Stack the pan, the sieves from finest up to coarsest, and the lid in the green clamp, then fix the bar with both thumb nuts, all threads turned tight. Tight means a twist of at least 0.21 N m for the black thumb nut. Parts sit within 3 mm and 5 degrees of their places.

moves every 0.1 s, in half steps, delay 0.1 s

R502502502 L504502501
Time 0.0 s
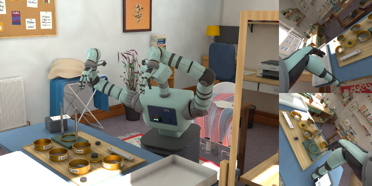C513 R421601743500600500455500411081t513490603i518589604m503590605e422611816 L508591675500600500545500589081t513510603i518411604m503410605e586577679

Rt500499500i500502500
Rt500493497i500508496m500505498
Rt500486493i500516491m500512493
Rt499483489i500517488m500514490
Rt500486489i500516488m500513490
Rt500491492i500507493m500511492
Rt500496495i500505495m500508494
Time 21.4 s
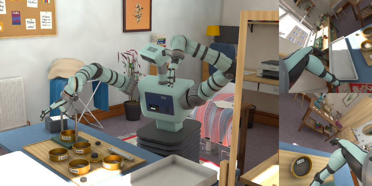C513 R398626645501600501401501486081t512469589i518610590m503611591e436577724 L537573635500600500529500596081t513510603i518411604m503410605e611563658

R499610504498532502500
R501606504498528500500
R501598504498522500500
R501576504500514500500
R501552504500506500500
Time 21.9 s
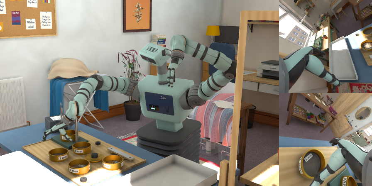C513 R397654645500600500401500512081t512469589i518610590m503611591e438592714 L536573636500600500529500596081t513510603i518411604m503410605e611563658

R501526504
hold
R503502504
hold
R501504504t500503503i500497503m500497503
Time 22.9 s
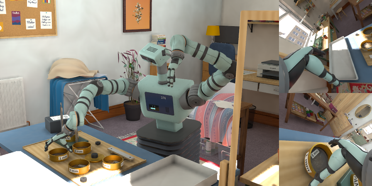C513 R397666645500600500401500514081t513473594i518604595m503604596e438599712 L536573636500600500529500596081t513510603i518411604m503410605e611563658

Rt500502501i500494504m500495503
Rt500503501i500493504m500495503
Rt500504502m500496503
Ri500495503m500496503
Ri500501500m500496503
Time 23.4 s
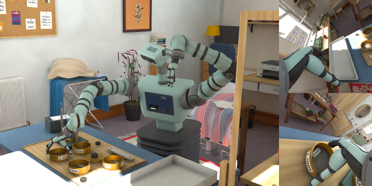C513 R397667645500600500401500514081t513477596i518597600m503597601e438601712 L536573636500600500529500596081t513510603i518411604m503410605e611563658

Rt500502502m500495503
Rt500503502m500495503
Rt500504503m500499500
R501500504t500504502m500500499
Rt500504502m500501499
Rt500502501i500498501m500499500
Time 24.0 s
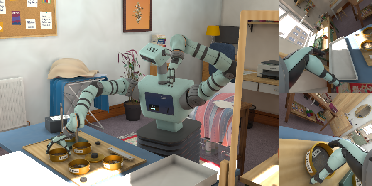C513 R397667645500600500401500514081t513483600i518598600m503594603e438601712 L536573636500600500529500596081t513510603i518411604m503410605e611563658

Rt500505502i499493503m500497501
Rt500510503i499490504m500494501
Rt500515504i499488504m500493502
hold
Rt500514503m500493501
Rm500493501
R501504504
R499504506t499512503
hold
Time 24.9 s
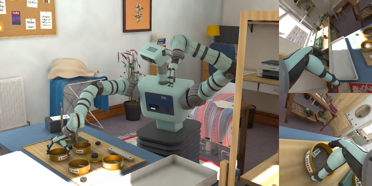C513 R397667645499600500401499514081t513487601i518595601m503593603e438601712 L537573636500600500529500596081t513510603i518411604m503410605e611563658

hold
hold
R501480504
R501454504
R501426506500498500500
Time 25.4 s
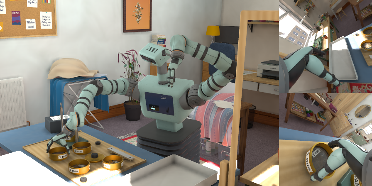C513 R397664646500600500401500514081t513486601i518595601m503593603e437600712 L536573635500600500529500596081t513510603i518411604m503410605e611563658

R503408514500494500500
R503404528498484500500
R504408542498476502500t498513503i500490504
R503414550500470502500
R504418554500466502500
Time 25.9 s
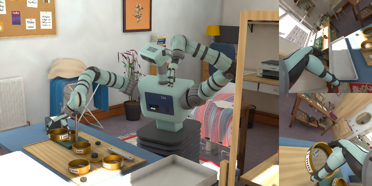C513 R398640652498600499400498500081t513486601i518595601m503593603e433582724 L537573636500600500529500596081t513510603i518411604m503410605e611563658

R504418554500466502500
R504418554500466502500
R504416554500466502500
R504416554500466502500e486474582
R504418554500466502500e490480579
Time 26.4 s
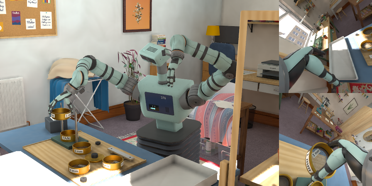C513 R399617666496600497406495467081t512486601i518595601m503593603e425569749 L536573636500600500529500596081t513510603i518411604m503410605e611563658

R504420556500466502500e491488575
R505426560500466502500e491496573
R504436564500466502500e491506573
R505450572500466502500e491514575
R506468578500466502500
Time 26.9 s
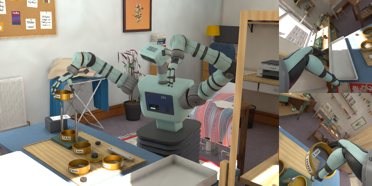C513 R400597682495600495421492439081t512486601i518595601m503593603e421568771 L536573636500600500529500596081t513510603i518411604m503410605e611563658

R506504580500468502500
R506542576500472500500
R503574552500482500500
R501594526500492500500t500512503m501492502
R501602508
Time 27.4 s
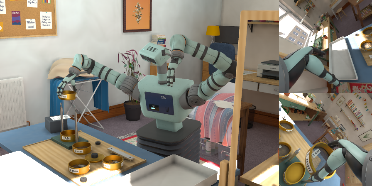C513 R401605700494600492438490422081t512486601i518595601m503593603e418580794 L536573636500600500529500596081t513510603i518411604m503410605e611563658

R502604502
R502604502
R503602504
R503598504
R502590502
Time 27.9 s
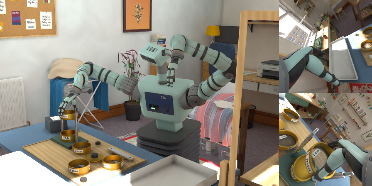C513 R401634700495600493439491422081t512486601i519595601m504593604e417587797 L536573636500600500529500596081t513510603i518411604m503410605e611563658

R502572500e495498485
R502550500
R502522502
hold
R502502502
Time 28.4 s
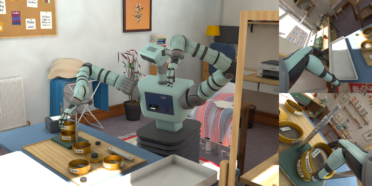C513 R401648700495600493439491422081t512486601i519595601m504593604e416588794 L536573636501600500529500596081t513510603i518411604m503410605e611563658

R502502502
R502504502
R502514500
R504524497
R504524497t500513503i498490503
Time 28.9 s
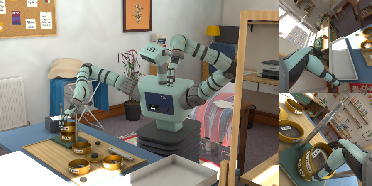C513 R401650700495600493438491422081t512486601i519595601m504593604e415588794 L536573636500600500529500596081t513510603i518411604m503410605e611563658

R502518502
R503510504
R505506505
R502506502507500495500
R499508496512500490500
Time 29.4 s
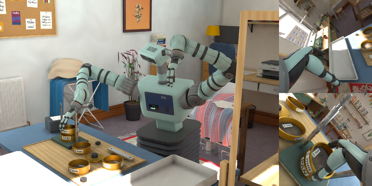C513 R401653700495600493438492422081t513487601i518595601m503593604e415589793 L536573636501600500529500596081t513510603i518411604m503410605e611563658

R499508496509498492500
R500508498
hold
R502502502
hold
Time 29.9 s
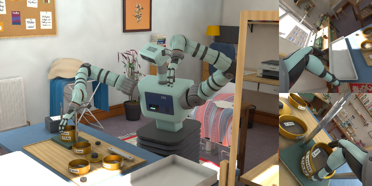C513 R401655700500600499439499421081t513487601i518595601m503593604e414588789 L536573636500600500529500596081t513510603i518411604m503410605e611563658

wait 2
Rt499509502i500492503m501494501
Rt500503501i500497501m500498500
Rt500499500i500501500m500501500
Rt500498499i500501499m500501499
R502500502t500498499i499501499m500502499
R502496502t500498498i499502498m500502498
R502478502t500495497i500506496m500507495
R502454502t501490494i500510492m500511492
R502428502t498487491i500511491m500511491
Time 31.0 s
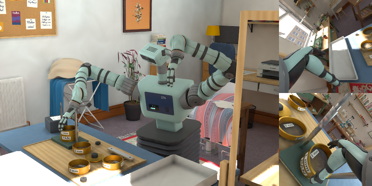C513 R401651700500600499439499421081t513481599i518601597m503599600e415588790 L536573636501600500529500596081t513510603i518411604m503410605e611563658

R502408500t500490492m500509492
R502400500t500495495i500504497
R502396500t501498497
R504396497e508470490
R510400490
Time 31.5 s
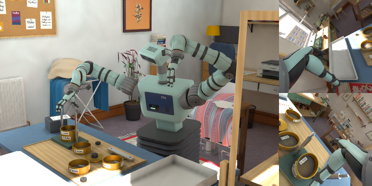C513 R401624700500600498439499421081t513469590i518610590m503610591e417585794 L536573636501600500529500596081t513510603i518411604m503410605e611563658

R526420467
R544444441502502500500
R555470423
R560492416e517450414
R562510418e521458413
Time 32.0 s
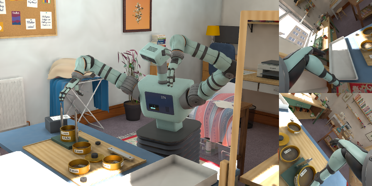C513 R411608685501600500438500421081t513469589i518610590m503610591e418574781 L536573636501600500529500596081t513510603i518411604m503410605e611563658

R559526422e521470415
R547552436
R536580453
R520598476
R507606493500498500500
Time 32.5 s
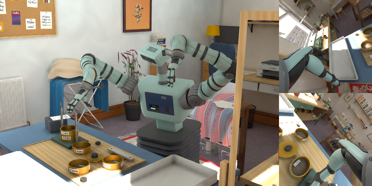C513 R424621667500600500438500421081t513469589i518610590m503610591e422568760 L537573636500600500529500596081t513510603i518411604m503410605e611563658

R500610502
R501608504
R502604502e491530473
R500598502e493528473
R501576504
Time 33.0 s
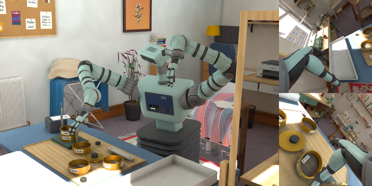C513 R424650667500600501439501421081t513469589i518610590m503610591e419578752 L536573636500600500529500596081t513510603i518411604m503410605e611563658

R501552504
R503528504
hold
hold
hold
hold
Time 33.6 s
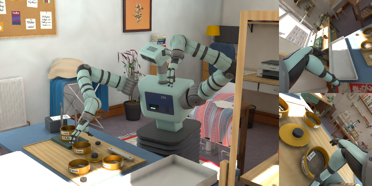C513 R424659667500600500439500421081t513469589i518610590m503610591e417583749 L536573636500600500529500596081t513510603i518411604m503410605e611563658

hold
R500502500
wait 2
R500500502
hold
R500504502t500503503i500497503m500497503
R500520502t500505504i500495504m500495504
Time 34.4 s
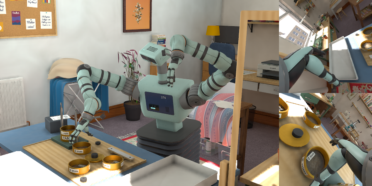C513 R424659667500600500439500421081t513469589i518610590m503610591e417583749 L536573636500600500529500596081t513510603i518411604m503410605e611563658

R500534502t500504504i500494504
R500538502t500503503i500494505m500495504
R501534504i500495504m500496504
R503522504t500501501i500496503m500496503
Rt500502501i500494504m500495503
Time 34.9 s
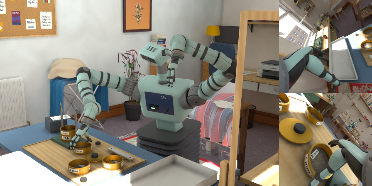C513 R424666667500600500439500421081t513474594i517603596m503604596e416587747 L536573636500600500529500596081t513510603i518411604m503410605e611563658

Rt500503502i500494504m500494504
Rt500503502i500495503
Rt500503502i500494503m500495503
Rt500503502i500499501m500495503
R500502502t500504502m500495503
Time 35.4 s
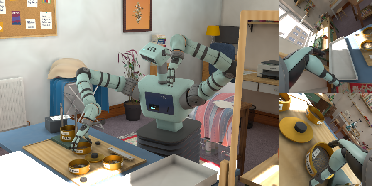C513 R424667667500600500439500421081t513478597i517596600m503597601e416587747 L536573636500600500529500596081t513510603i518411604m503410605e611563658

Rt500504503m500495503
Rt500504502m500499500
R500502502500502500500t500504502
Rt500501501i500493503m500497501
Rt500506502i500489504m500494502
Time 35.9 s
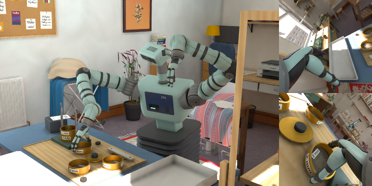C513 R424667667500600500438500421081t513483600i518597601m503594603e416587746 L536573636500600500529500596081t513510603i518411604m503410605e611563658

Rt500512504i500486505m500492502
R503504504t501515504m500492501
hold
Rt501514504
R502500502i499488504
R502480502i499487504m500492501
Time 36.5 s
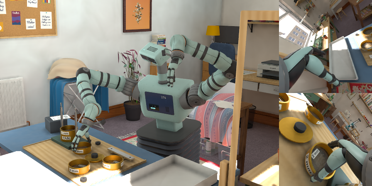C513 R424667667500600500438500421081t513485601i518594602m503592604e416587747 L536573636500600500529500596081t513510603i518411604m503410605e611563658

R500454502
R500424502
R502404502e515446528
R502396502498500502500e519444527
R502396502t498512503
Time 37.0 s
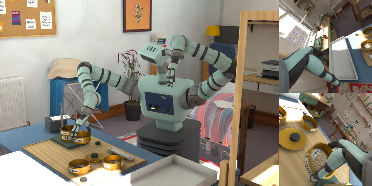C513 R424649667500600500438500421081t514485601i518594602m503592604e418580751 L536573636500600500529500596081t513510603i518411604m503410605e611563658

R502396502498500502500
R500394502
R500396502498500502500m501491502
R500394502
R499396504498500502500
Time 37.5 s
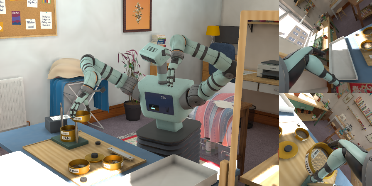C513 R424620667498600498438497421081t513485601i518594602m503592604e422569759 L536573636500600500529500596081t513510603i518411604m503410605e611563658

R496398511496500503500e521468514
R483408530e513476528
R468424548498500502500e502490542
R456450569496500503500e492506558
R446476581e484522570
